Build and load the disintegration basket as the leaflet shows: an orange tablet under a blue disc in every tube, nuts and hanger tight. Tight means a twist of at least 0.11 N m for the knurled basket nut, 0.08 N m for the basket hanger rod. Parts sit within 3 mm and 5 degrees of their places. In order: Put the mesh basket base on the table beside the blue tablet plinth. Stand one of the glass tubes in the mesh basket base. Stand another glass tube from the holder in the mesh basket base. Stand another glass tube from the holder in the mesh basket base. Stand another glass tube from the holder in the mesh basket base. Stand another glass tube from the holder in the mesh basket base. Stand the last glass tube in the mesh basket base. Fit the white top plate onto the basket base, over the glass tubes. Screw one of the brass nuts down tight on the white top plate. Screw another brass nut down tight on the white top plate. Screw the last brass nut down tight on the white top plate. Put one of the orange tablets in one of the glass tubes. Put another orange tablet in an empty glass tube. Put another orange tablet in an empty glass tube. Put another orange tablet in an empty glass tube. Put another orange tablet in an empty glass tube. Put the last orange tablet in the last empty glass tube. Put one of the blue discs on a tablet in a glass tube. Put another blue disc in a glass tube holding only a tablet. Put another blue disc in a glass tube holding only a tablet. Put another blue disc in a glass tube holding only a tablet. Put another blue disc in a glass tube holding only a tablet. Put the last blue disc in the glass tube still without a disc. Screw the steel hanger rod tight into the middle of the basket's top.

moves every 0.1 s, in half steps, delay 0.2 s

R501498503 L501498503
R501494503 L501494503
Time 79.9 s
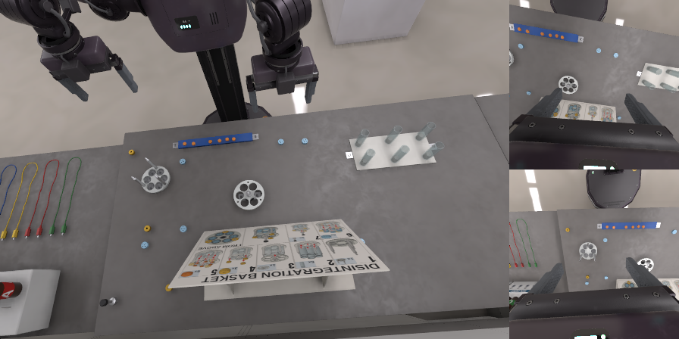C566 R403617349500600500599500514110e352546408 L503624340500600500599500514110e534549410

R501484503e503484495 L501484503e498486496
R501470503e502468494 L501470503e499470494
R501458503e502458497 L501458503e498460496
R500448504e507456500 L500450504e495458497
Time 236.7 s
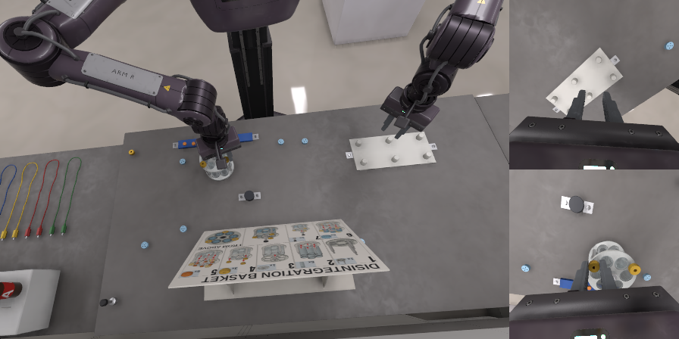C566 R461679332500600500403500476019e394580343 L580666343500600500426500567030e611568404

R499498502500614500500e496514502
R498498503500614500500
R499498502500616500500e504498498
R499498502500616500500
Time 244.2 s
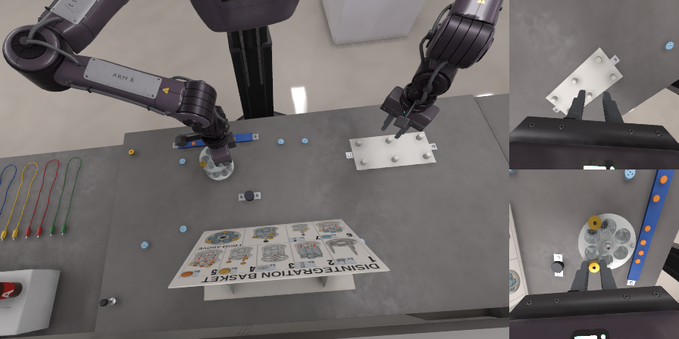C566 R461679332500600500497500600019e393585344 L580665343500600500426500567030e611568404

R500500500500616500500
R500500500498614499500e500502500
R499500502498612499500e500498500
R499500502500596500500
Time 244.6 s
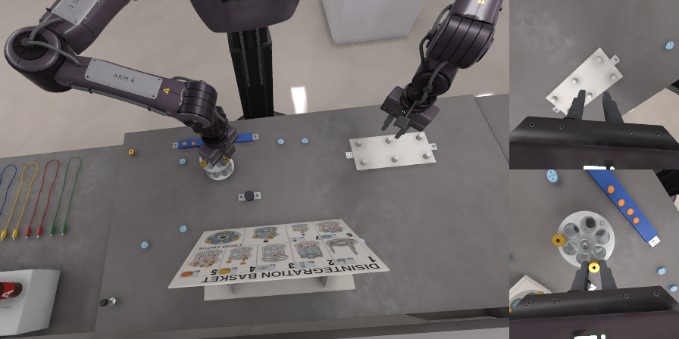C566 R461679332500600500576500565019e393584343 L580665343500600500426500567030e611569404

R499500502500574500510e500508500
R497500501500542500506
hold
hold
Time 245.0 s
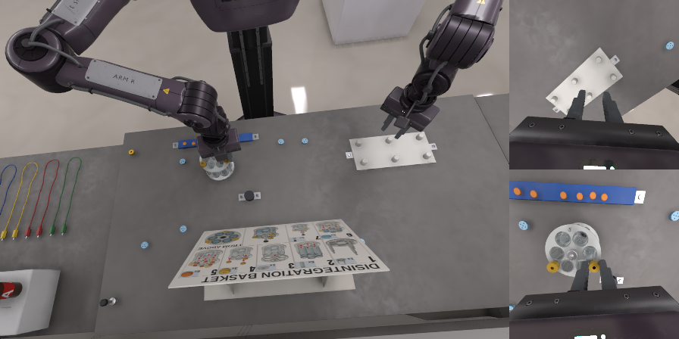C566 R461679332500600500599500515019e393585344 L580666343500600500426500567030e611569404

hold
R498498503
R498498503498492499500
R499498502498454499500
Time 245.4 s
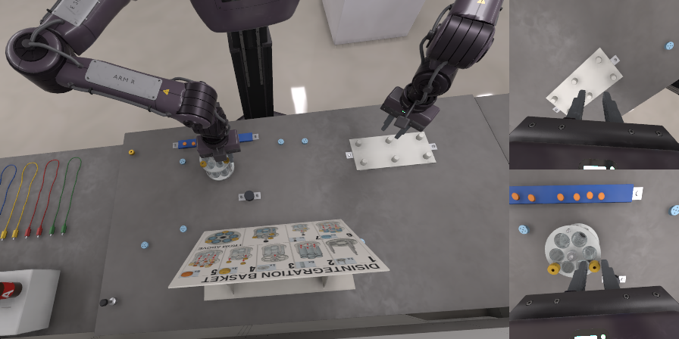C566 R461680332500600500599500514025e393585344 L580666343500600500426500567030e611569404

R499498502500414500500
R499498502500396500500e509478494
R499500502500392500500
R499500502500392500500
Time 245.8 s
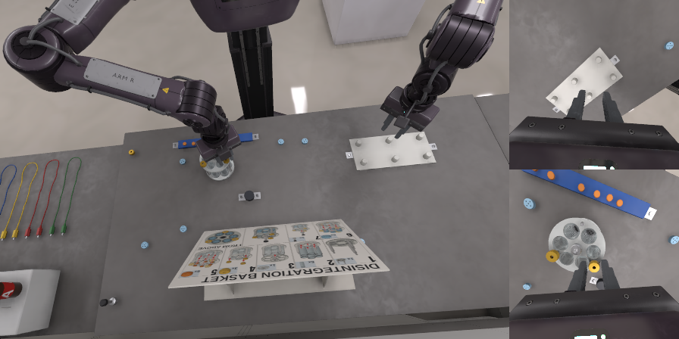C566 R461679332500600500576500564025e393583343 L580665343500600500426500567030e611569404

R496500502500392500500
R498498503500392500500e510478495
R499498502500392500500
R500498500500394500500
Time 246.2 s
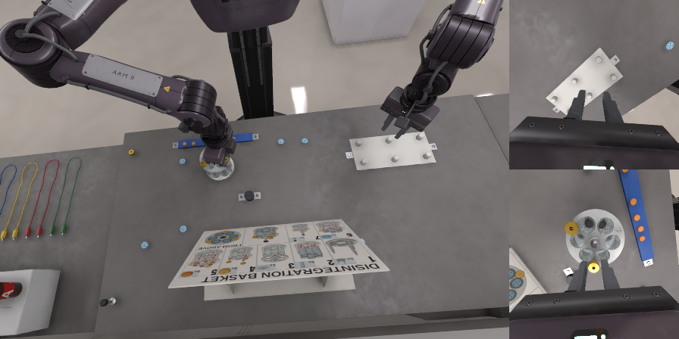C566 R461680332500600500514500599025e394580343 L580666343500600500426500567030e611569404

R499500502500394500500
R498500503498392499500e509478496
R497498501498392499500
R497498501500394500500
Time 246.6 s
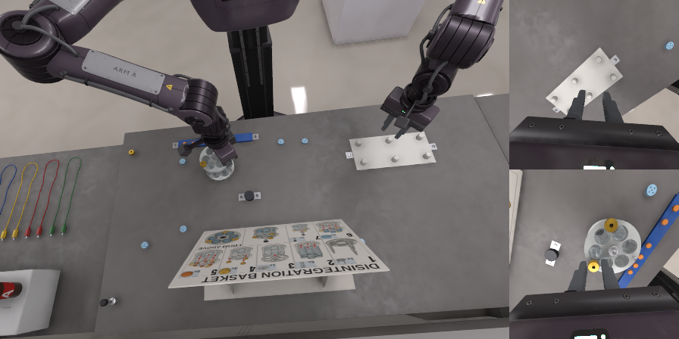C566 R461680332500600500428500570025e397574341 L580666343500600500426500567030e611569404

R498498503500394500500e515478495
R498500503500392500500
R499498502500392500500e509490496
R499500502500392500500
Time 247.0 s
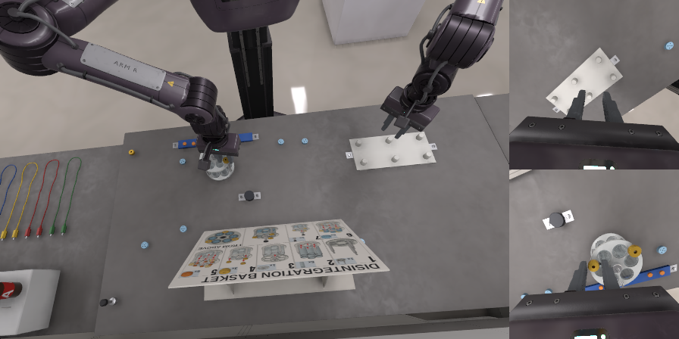C566 R461679332500600500400500505025e399571341 L580665343500600500426500567030e611568404

R497500501498394499500e500500500
R497498501499394497500e496508502
R498498503500392500500
R499498502500392500500e501506498
